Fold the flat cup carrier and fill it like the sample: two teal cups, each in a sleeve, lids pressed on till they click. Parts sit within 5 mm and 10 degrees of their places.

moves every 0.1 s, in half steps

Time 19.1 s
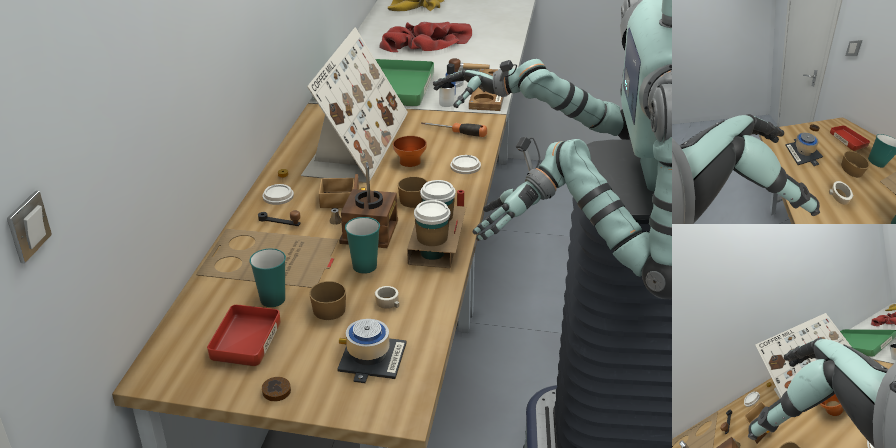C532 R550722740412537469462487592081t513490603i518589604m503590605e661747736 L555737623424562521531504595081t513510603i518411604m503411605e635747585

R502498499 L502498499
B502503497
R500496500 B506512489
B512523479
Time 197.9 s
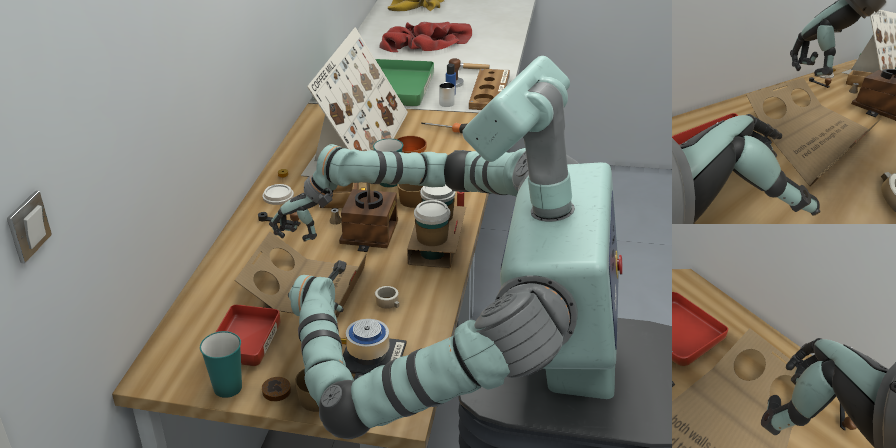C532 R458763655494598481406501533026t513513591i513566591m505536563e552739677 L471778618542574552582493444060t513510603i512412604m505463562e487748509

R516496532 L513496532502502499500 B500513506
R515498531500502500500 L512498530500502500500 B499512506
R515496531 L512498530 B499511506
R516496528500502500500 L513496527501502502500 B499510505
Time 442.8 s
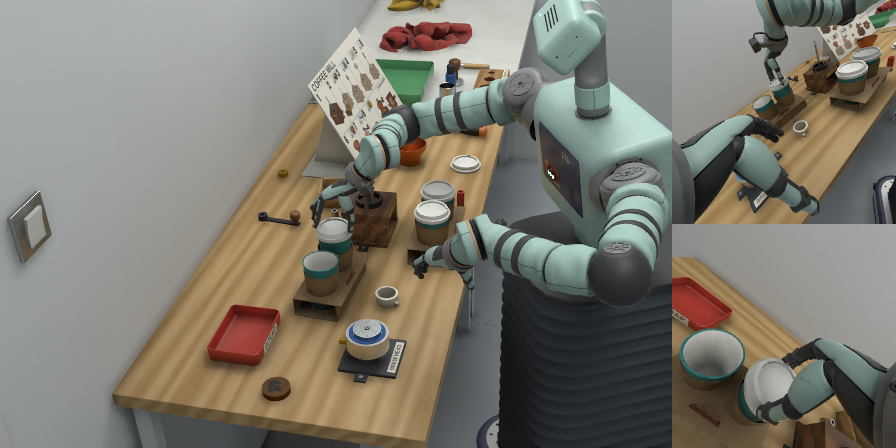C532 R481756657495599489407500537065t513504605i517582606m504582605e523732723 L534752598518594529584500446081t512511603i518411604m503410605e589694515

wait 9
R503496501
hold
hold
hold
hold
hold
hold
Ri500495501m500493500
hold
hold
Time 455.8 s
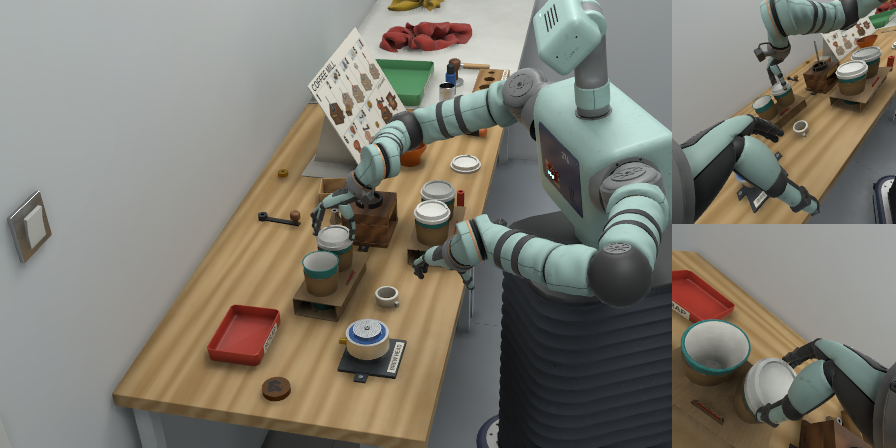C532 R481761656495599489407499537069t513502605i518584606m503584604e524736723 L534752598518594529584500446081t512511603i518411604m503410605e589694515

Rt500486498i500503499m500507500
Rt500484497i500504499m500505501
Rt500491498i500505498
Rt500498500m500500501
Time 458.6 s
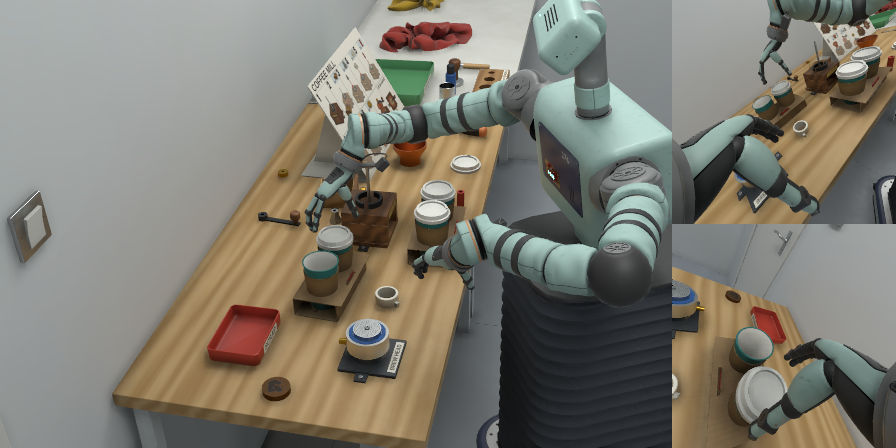C532 R481754657506599489412500452081t513489603i518589604m503590605e530737734 L534752598518594529584500446081t512511603i518411604m503410605e589694515

R501498502500464500500
R501498502500462500500
R501496502500464500500
R501496502500464500500
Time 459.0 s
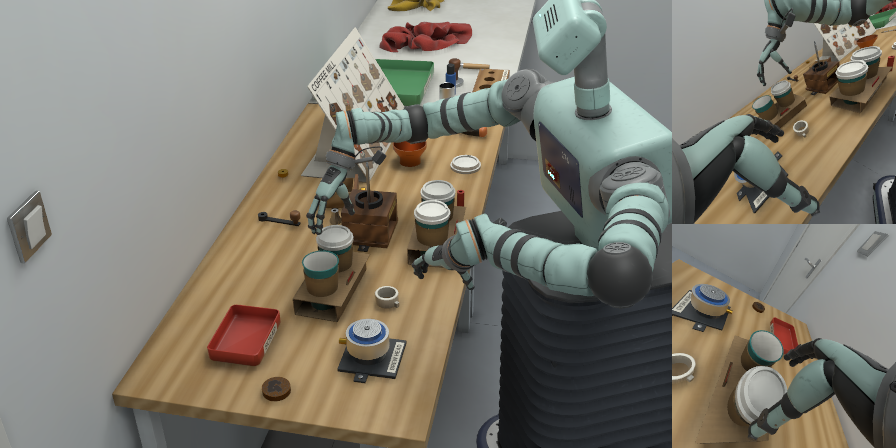C532 R481754657509599491429500430081t513489603i518589604m503590605e531738735 L534752598518594529584500446081t512511603i518411604m503410605e589694515

R501496502498464501500e497508488
R503498501498464501500
R503498501500464500500
R501496502500464500500
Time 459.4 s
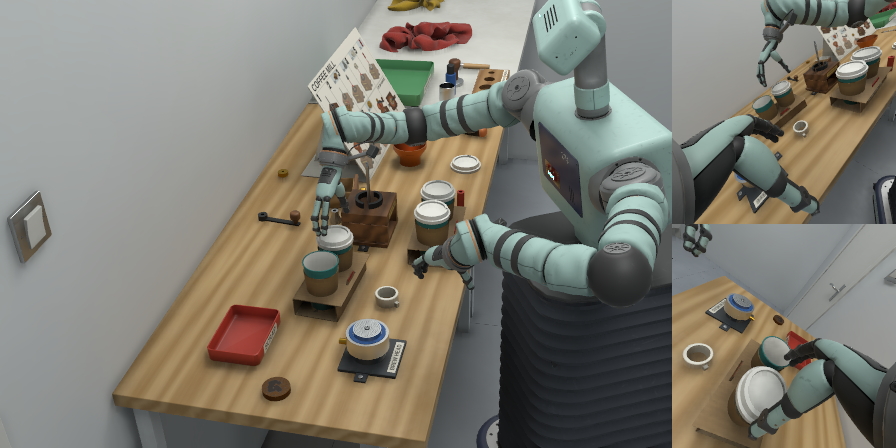C532 R481754658510599493448499414081t513489603i518589604m503590605e530738733 L534752598518594529584500446081t512511603i518411604m503410605e589694515

R501498502500464500500
R500496500501464502500
R500496500501464502500
R503498501500464500500
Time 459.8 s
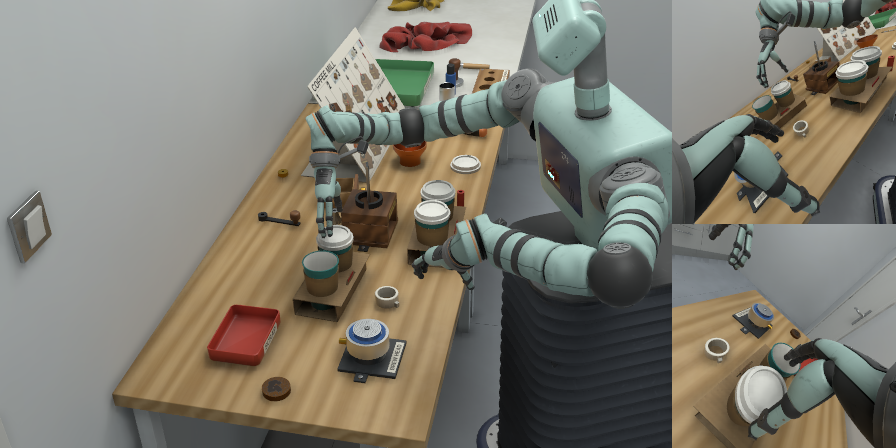C532 R480754658512599497477499403081t513489603i518589604m503590605e528737730 L534752598518594529584500446081t512511603i518411604m503410605e589694515

R502496499500464500500
R500496500500464500500
R501496502500464500500
R503498501500464500500
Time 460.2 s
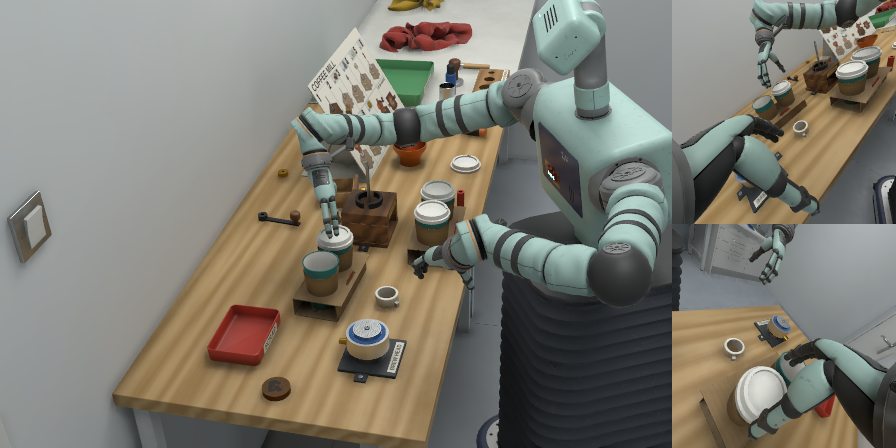C532 R480754658512599500506499400081t513489603i518589604m503590605e525734725 L534752598518594529584500446081t512511603i518411604m503410605e589694515

R500498500500464500500
R500496500501464502500
R502496499503464501500
R503496501502464499500
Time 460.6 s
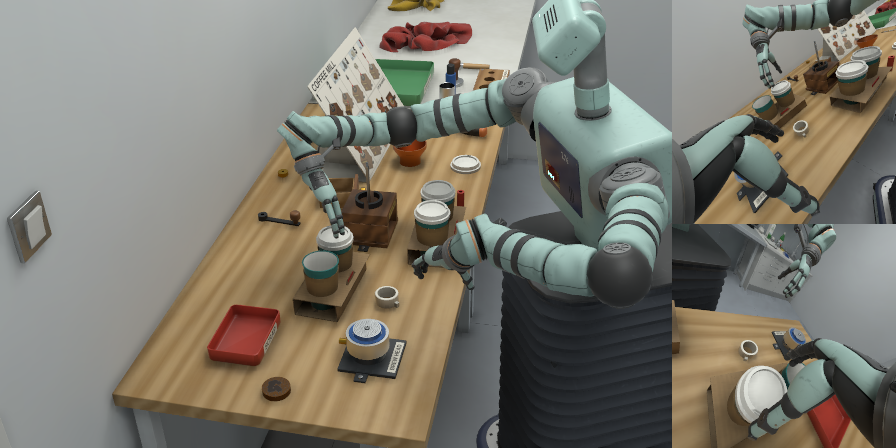C532 R480754658512599504533499406081t513489603i518589604m503590605e521731719 L534752598518594529584500446081t512511603i518411604m503410605e589694515

R503498501500466500500
R502500499500468500500
R502512499500476500500
R503526501501486502500
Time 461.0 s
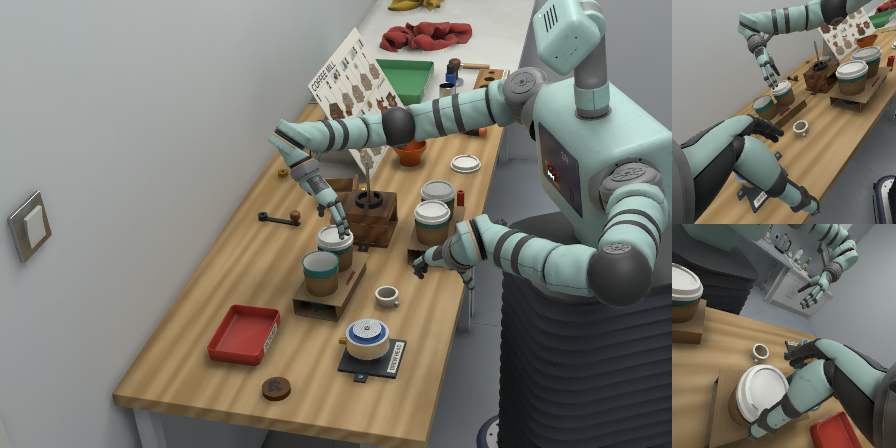C532 R480756658511599506552499415081t513489603i518589604m503590605e519728713 L534752598518594529584500446081t512511603i518411604m503410605e590694515

R504528503
R503522501
R503512501e503514488
R503504501500500500500
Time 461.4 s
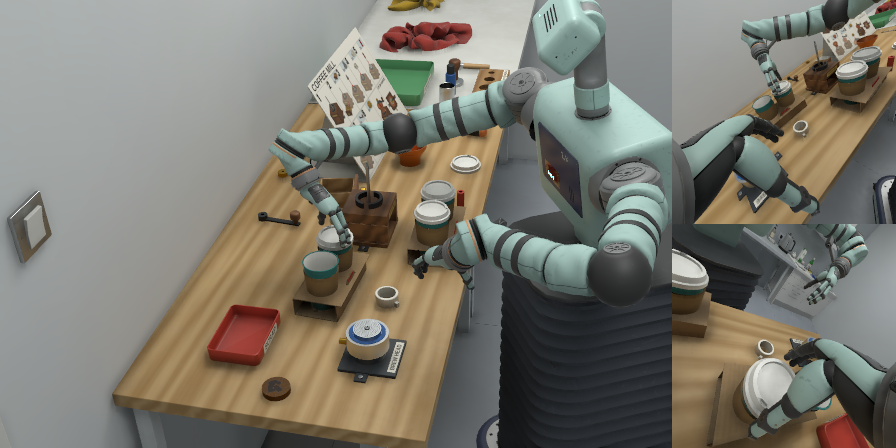C532 R480761658511599506553500415081t513489603i518589604m503590605e520731711 L534752598518594529584500446081t512511603i518411604m503410605e590694515

R503498501
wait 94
Rt500503501i500499501
Rt500510501i500490501m500495500
Rt500509501i500491501
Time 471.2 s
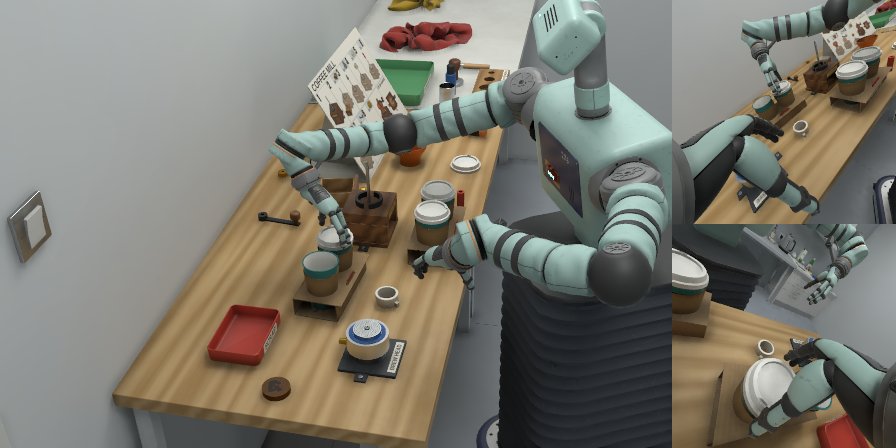C532 R480761658511599506554500416081t513491604i518589604m503589605e520731711 L534752598518594529584500446081t512511603i518411604m503410605e590694515

Rt500507500m500495500
Rt500505500i500495500m500495500
Rt500506500i500494500m500495500
Rt500501500i500499500m500495500
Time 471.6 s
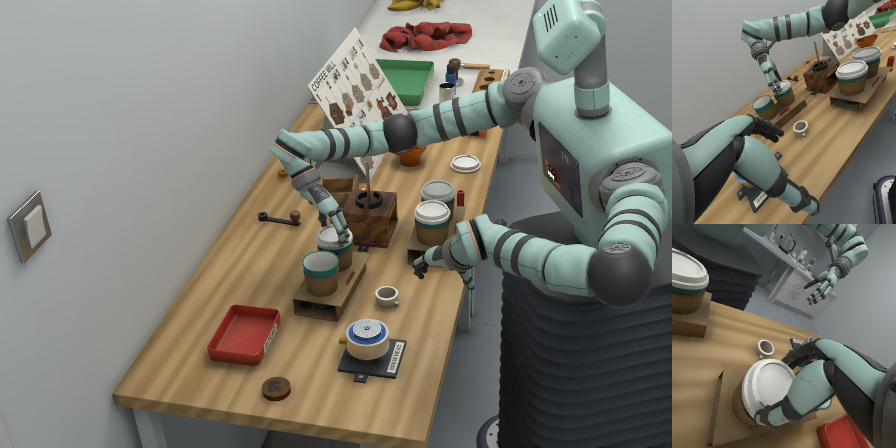C532 R480761658511599506553500416069t513500604i518579605m503583605e520731711 L534752598518594529584500446081t512511603i518411604m503410605e590694515

Rm500495500
Rm500495500
Rm500495500
Rm500495500
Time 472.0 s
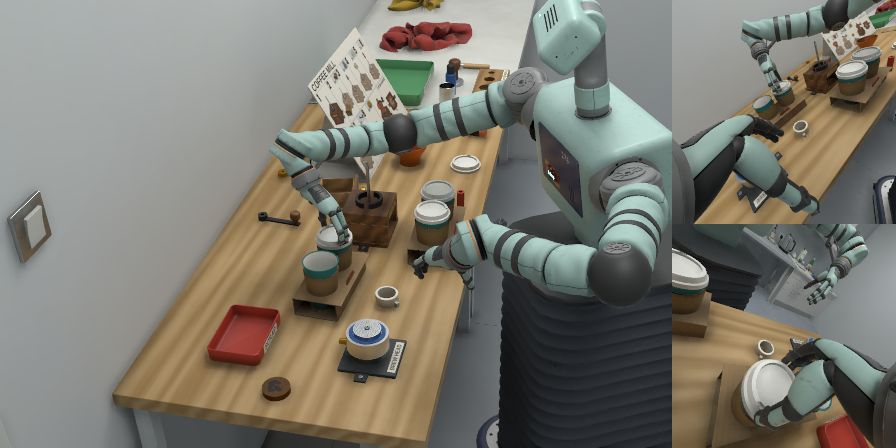C532 R480761658511599506554500416067t513499604i518579605m503578605e520731711 L534752598518594529584500446081t512511603i518411604m503410605e590694515

Rt500506501i500496501m500499500
Rt500512501i500493501m500498500
Rt500518501i500490501m500496500
Ri500490500m500495500
R503494501t500515500m500494500
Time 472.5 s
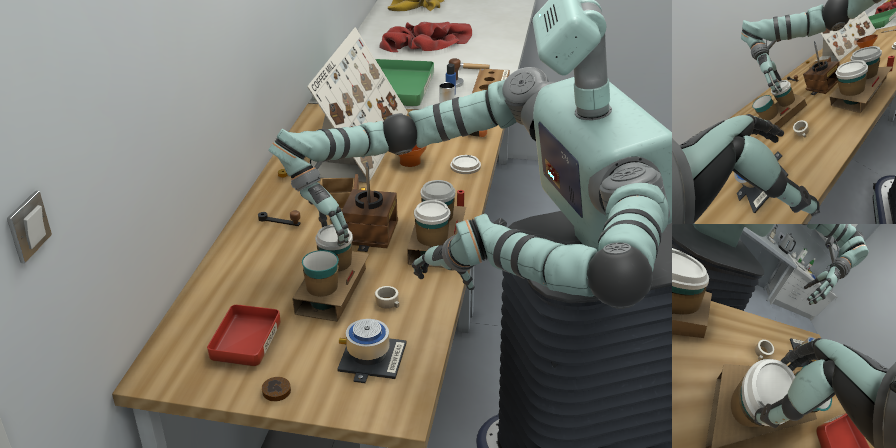C532 R480761658511599506553500416064t513501605i518578605m503579605e520731711 L534752598518594529584500446081t512511603i518411604m503410605e590694515

R503488501
R501484502500506500500t501515500
R501482502500514500500
R504486503500522500500
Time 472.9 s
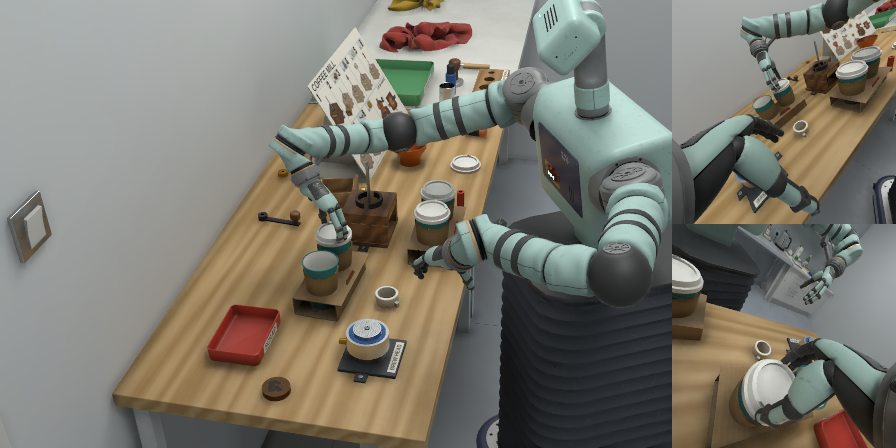C532 R480758658511599506549500413064t513501605i518577605m503579605e520731713 L534752598518594529584500446081t512511603i518411604m503410605e590694515

R504490503498530501500
R504494503498534501500
R504494503500536500500
R504494503499536498500
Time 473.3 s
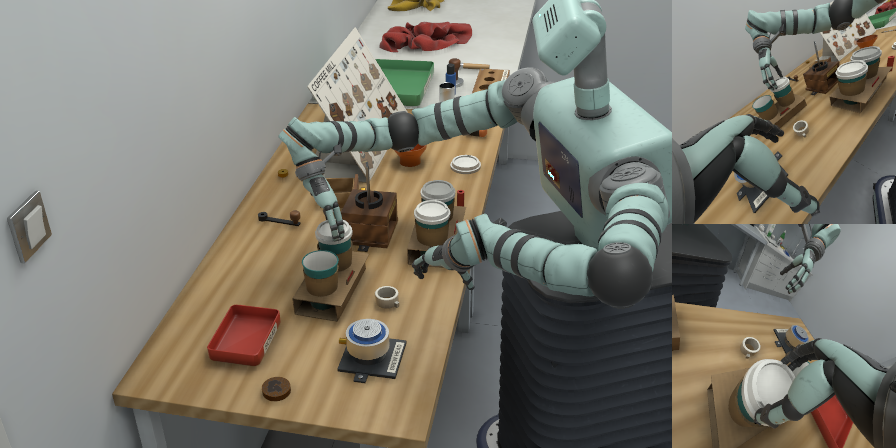C532 R480757658512599503526500403064t513501605i518577605m503579605e523734719 L534752598518594529584500446081t512511603i518411604m503410605e590694515

R504496503499536498500
R503498501500536500500
R503496501500536500500
R504496503498534501500
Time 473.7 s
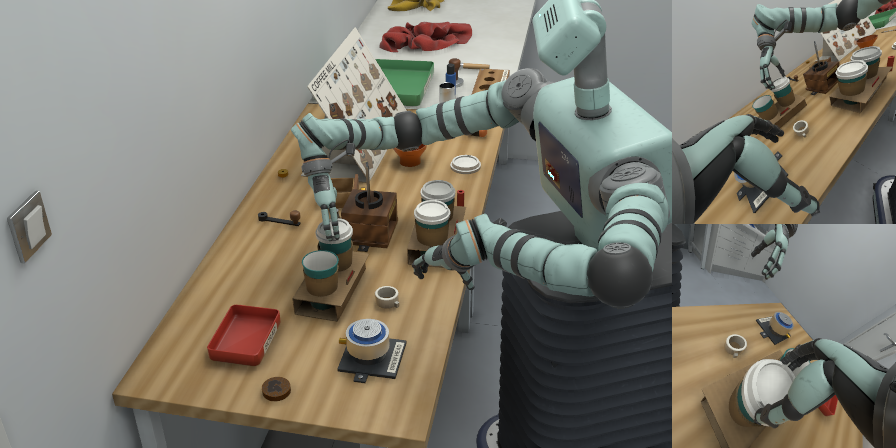C532 R480757658512599500502500400064t513501605i518577605m503579605e526737725 L534752598518594529584500446081t512511603i518411604m503410605e590694515

R504498503498534501500
R503498501500536500500
R504498500500536500500e512514512
R504496500500534500500
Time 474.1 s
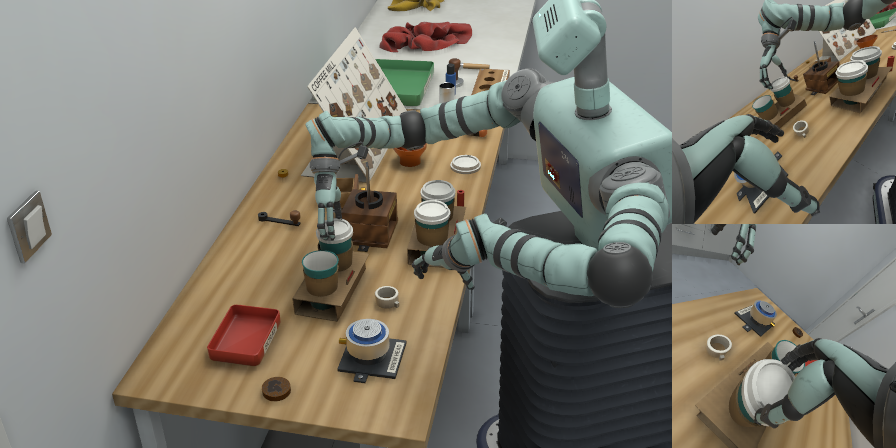C532 R480757658512599496471499404064t513501605i518577605m503579605e529739730 L534752598518594529584500446081t512511603i518411604m503410605e590694515

R503496501500534500500
R504498503500536500500
R504498500500536500500
R504498500500534500500
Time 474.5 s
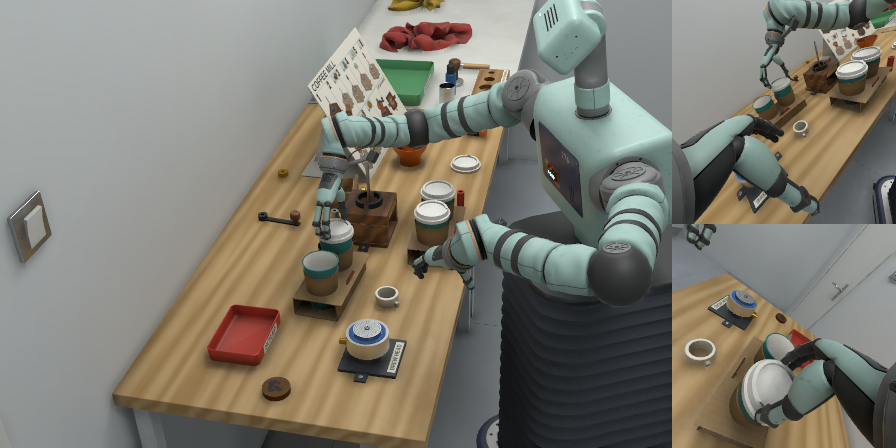C532 R481757658510599493446500416064t513501605i518577605m503579605e531740733 L534752598518594529584500446081t512511603i518411604m503410605e589694515

R503496501500534500500
R503496501500536500500
R504498500500536500500
R504498500498534501500
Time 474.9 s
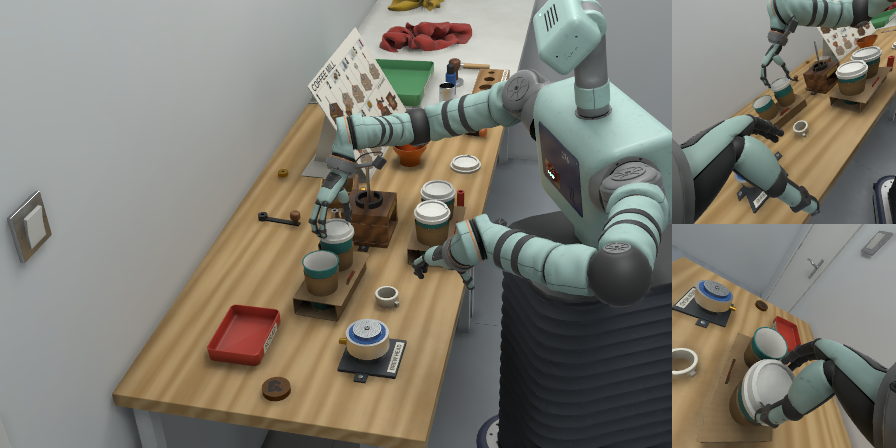C532 R481757658508599491426500433064t513501605i518577605m503579605e532740735 L534752598518594529584500446081t512511603i518411604m503410605e589694515

R503496501500534500500e500506496
R503496501500536500500
R504496498500536500500
R502496499500536500500
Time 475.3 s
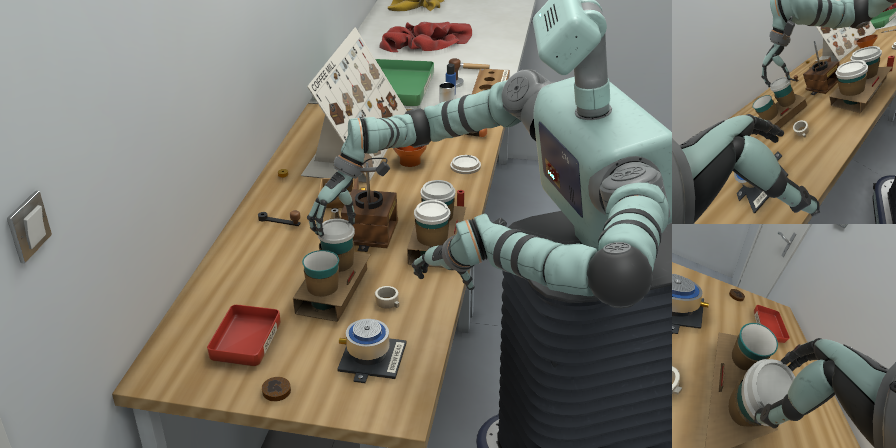C532 R481757658505599489412499453064t513501605i518577605m503579605e532740735 L534752598518594529584500446081t512511603i518411604m503410605e589694515

R502498499500536500500
R504498500500536500500
R504496500500534500500
R502496499500534500500i498490501m501494500
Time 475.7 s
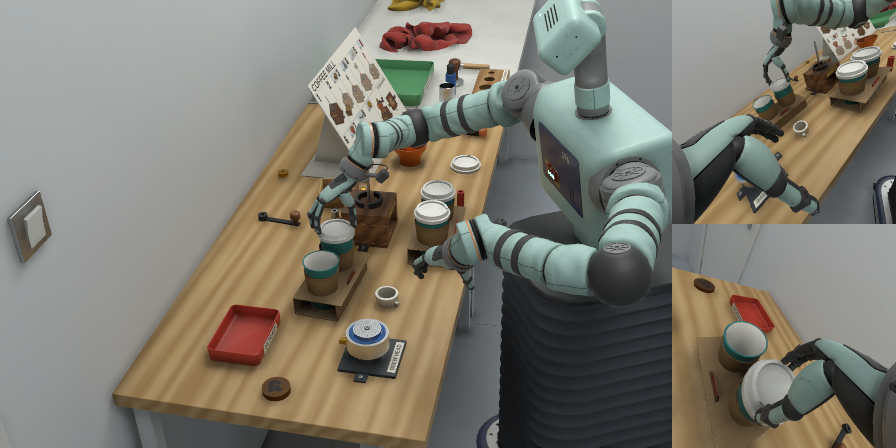C532 R481757657502599488402499482064t513501605i518577605m503579605e530739733 L534752598518594529584500446081t512511603i518411604m503410605e589694515

R504498498500536500500
R504498498500536500500
R502498499500532500500
R503504501500524500500
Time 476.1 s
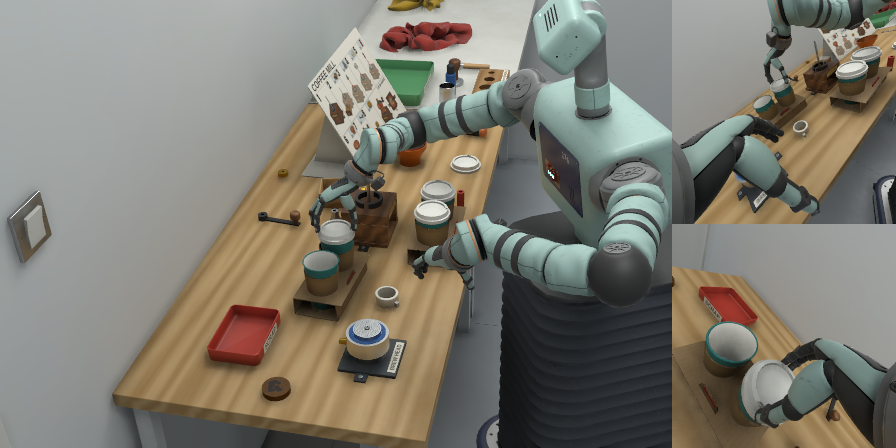C532 R481757657498599487400499508065t513501605i517578606m503579606e528738728 L534752598518594529584500446081t512511603i518411604m503410605e589694515

R503512501500514500500
R503516501500506500500
R503512501
R503506501
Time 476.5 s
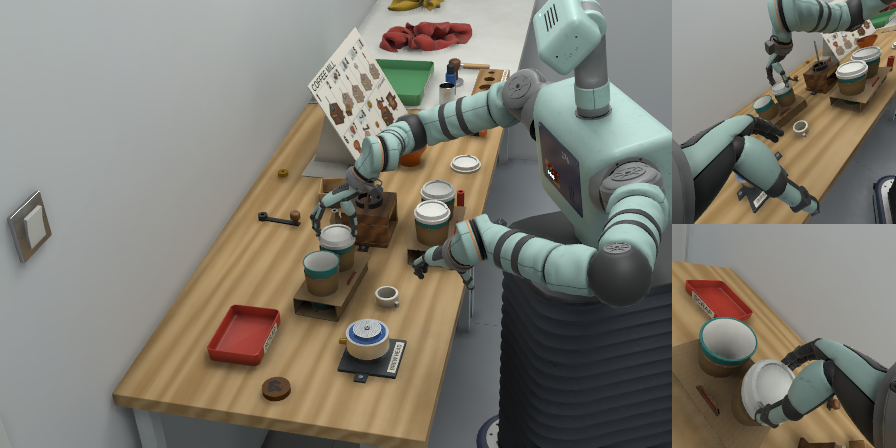C532 R481761657498599488401500515065t513501605i517578606m503579606e528739727 L534752598518594529584500446081t512511603i518411604m503410605e589694515

hold
R503500501
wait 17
Rt499515500i500490500
hold
hold
hold
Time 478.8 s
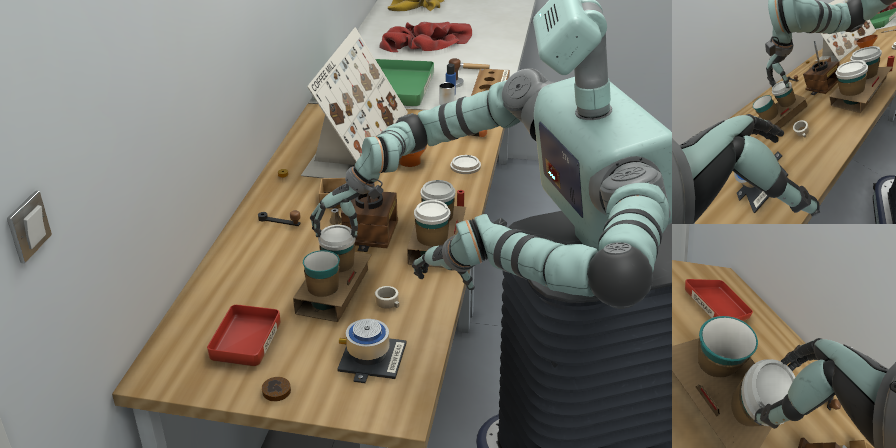C532 R481761657497599488401499515065t512501605i517578605m503579605e528740727 L534752598518594529584500446081t512511603i518411604m503410605e589694515

hold
hold
hold
hold
hold
hold
hold
hold
hold
hold
Rt501515500
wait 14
Rt502515500m500494499
hold
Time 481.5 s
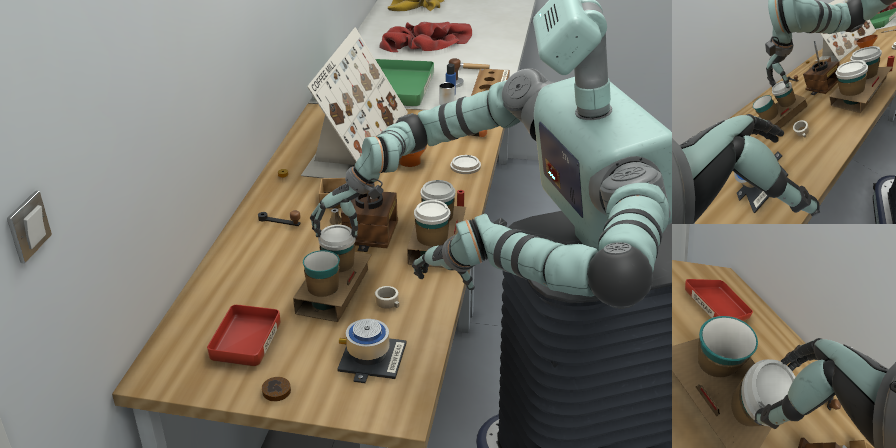C532 R481761657497599488401499515065t512501604i517577605m504579605e528740727 L534752598518594529584500446081t512511603i518411604m503410605e589694515

hold
hold
hold
hold
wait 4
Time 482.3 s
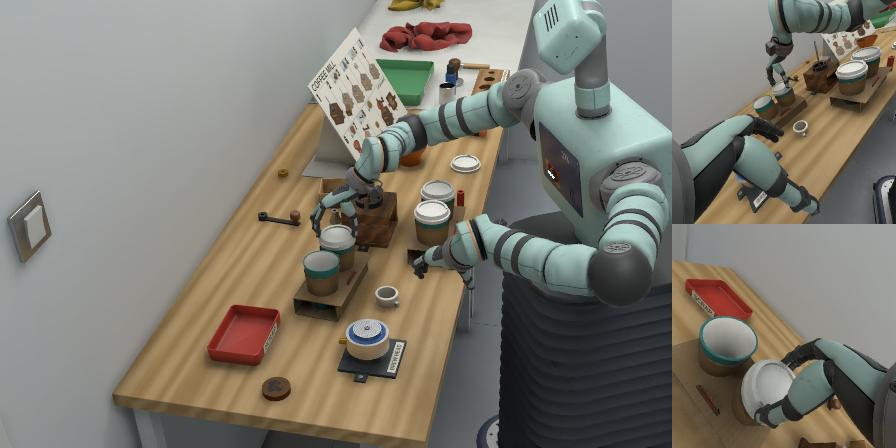C532 R481761657498599488401499515065t513501604i517577605m503578605e528740727 L534752598518594529584500446081t512511603i518411604m503410605e589694515

hold
hold
hold
hold
hold
hold
hold
Rt499515500i500490500m500494500
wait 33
Rt501515500m501494500
hold
hold
hold
hold
hold
hold
hold
hold
hold
hold
hold
hold
hold
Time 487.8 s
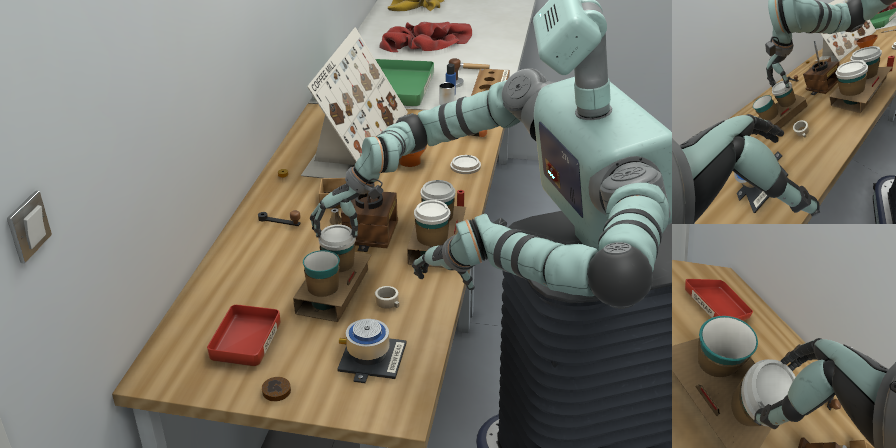C532 R481761657498599488401499515065t513500604i518578605m503578605e528740727 L534752598518594529584500446081t512511603i518411604m503410605e589694515

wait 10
Rt501508500i499495500m500497500
Rt500501500i500499500m500499500
Rt500499500i500501500m500501500
R503498501500502500500t500499500i500501500m500502500
Rt500498500i500502500m500503500
Rt500497500i500502500m500504500
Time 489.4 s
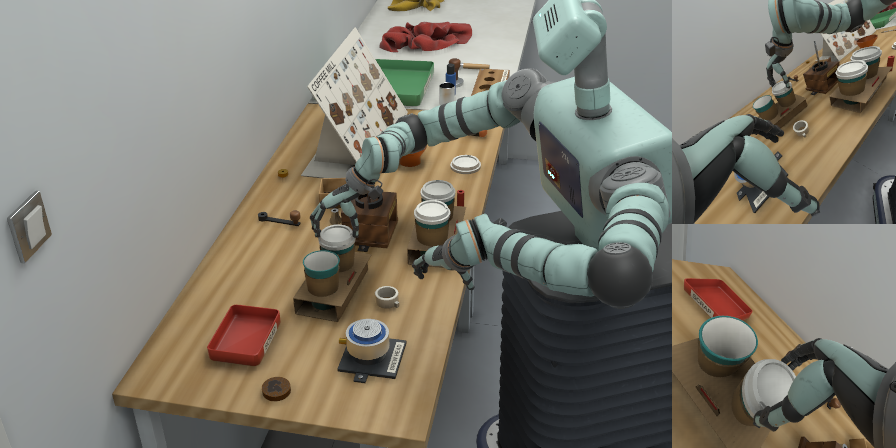C532 R481761657497599488401499516070t513498604i518580605m503580605e528740727 L534752598518594529584500446081t512511603i518411604m503410605e589694515

Rt500493500i500508500m500509500
Rt500492499m500510500
Ri500506499m500506500
hold
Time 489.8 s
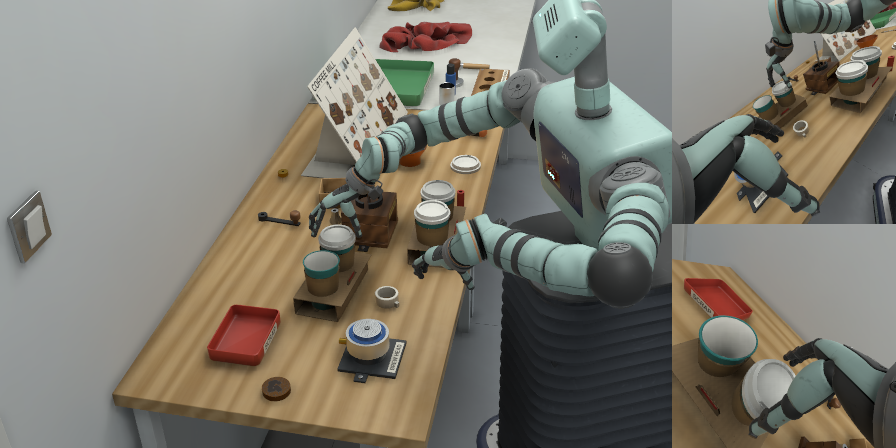C532 R481761657498599488401499516081t512491603i518588605m503590605e528740727 L534752598518594529584500446081t512511603i518411604m503410605e589694515

hold
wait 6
R503494501
R503488501
R500478500
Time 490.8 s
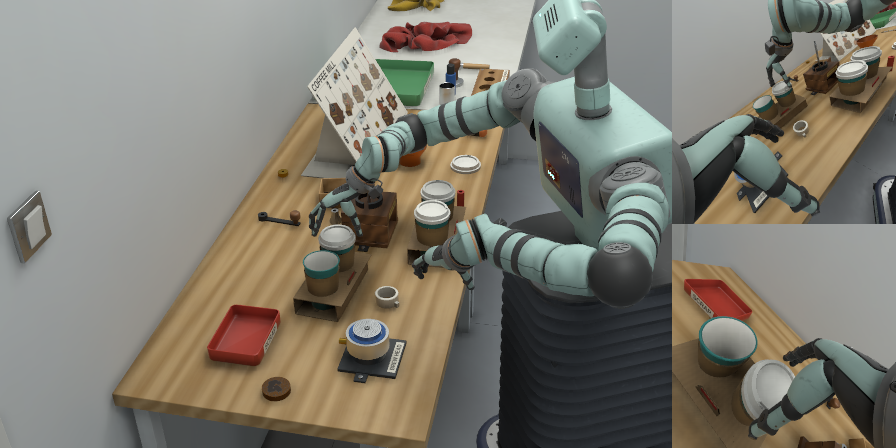C532 R481760657497599488401499516081t512490603i518587605m503590605e528739727 L534752598518594529584500446081t512511603i518411604m503410605e589694515

R500472500
R503474501
R503478501
hold
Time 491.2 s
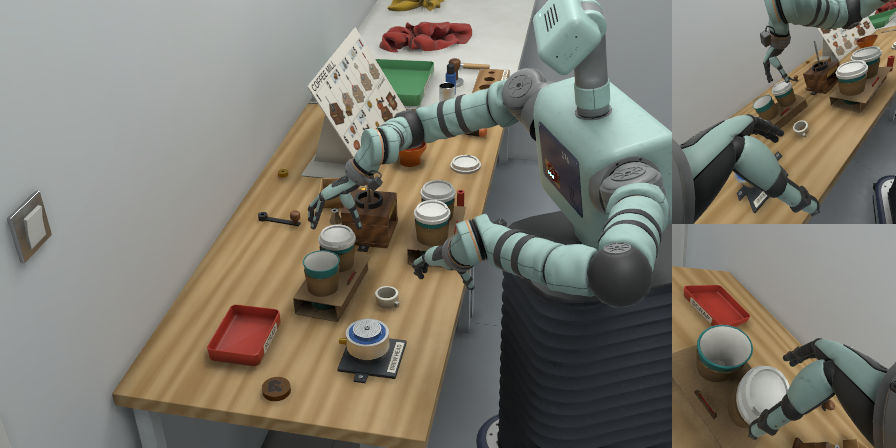C532 R481756657497599488401499516081t512490603i518587605m503590605e526736727 L534752598518594529584500446081t512511603i518411604m503410605e589694515

hold
hold
hold
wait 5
R503490501 L503490501
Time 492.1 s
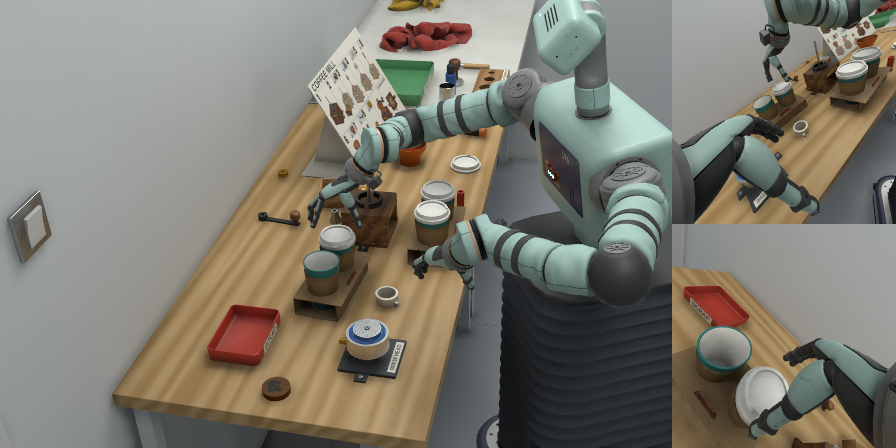C532 R481755657498599488401500516081t512490603i518587605m503590605e526736727 L534752598518594529584500446081t512511603i518411604m503410605e589694515

R504474503e502466504 L504476503e504496500
R504458503e505438506 L504460503e507488501
R504444500e509430505 L505448502499500503500e508476503
R505442502e507432501 L505444502e508470503
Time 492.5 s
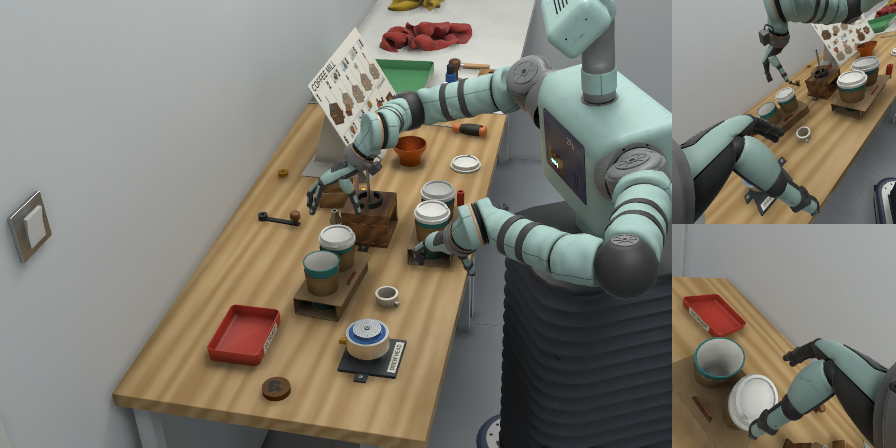C532 R481745657497599488401499516081t512490603i518587605m503590605e527725728 L535743598517594529584501446081t512511603i518411604m503410605e592691515

R503448501e507440501 L503448501e504470505
R500460500e508452498 L500458500e503474505
R500464500e511456499 L498464501e503476505
R500460500e509452500 L498460501e503472505
